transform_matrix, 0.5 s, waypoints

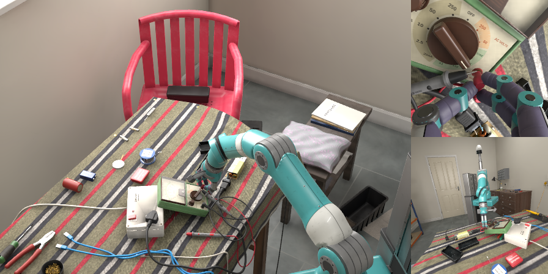R 277 -529 54, 16 -33 -93, 37 -85 36, 0, tips 0 -9 121, 10 8 124, -10 3 122. Camera 571 796 1430, -17 -74 -65, -97 23 -1
matrix: 0.915 0.370 0.164 0.277 0.404 -0.855 -0.326 -0.529 0.019 0.364 -0.931 0.054; gripper: 0.000; thumb: 0.000 -0.009 0.121; index: 0.010 0.008 0.124; middle: -0.010 0.003 0.122

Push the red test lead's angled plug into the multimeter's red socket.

matrix: 0.926 0.364 0.100 0.281 0.374 -0.845 -0.382 -0.528 -0.055 0.392 -0.919 0.044; thumb: 0.000 0.011 0.109; index: 0.010 -0.012 0.113; middle: -0.010 -0.011 0.114
